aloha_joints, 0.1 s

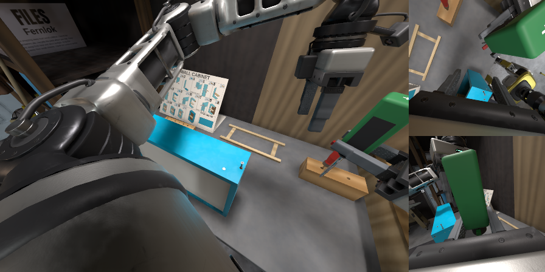R joints 51 41 -56 110 -52 30 -61, 436 23 342, 13 99 0, 99 -13 1, 42. L joints 107 36 -83 97 -64 96 9, 412 100 373, -8 -20 -98, -83 -53 17, 70. Torso joints 466. Base. Head 50 44. Camera 93 63 543, 46 55 -70, 77 -64 0
[1.873, 0.632, -1.447, 1.696, -1.124, 1.683, 0.152, 0.64, 0.885, 0.724, -0.969, 1.916, -0.901, 0.523, -1.062, 0.38, 0.466, 0.000, 0.000, 0.000, 0.871, 0.769]

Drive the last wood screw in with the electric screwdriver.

[1.891, 0.556, -1.438, 1.660, -1.181, 1.727, -0.029, 0.64, 0.885, 0.725, -0.969, 1.918, -0.901, 0.522, -1.061, 0.29, 0.466, 0.000, 0.000, 0.000, 0.871, 0.769]
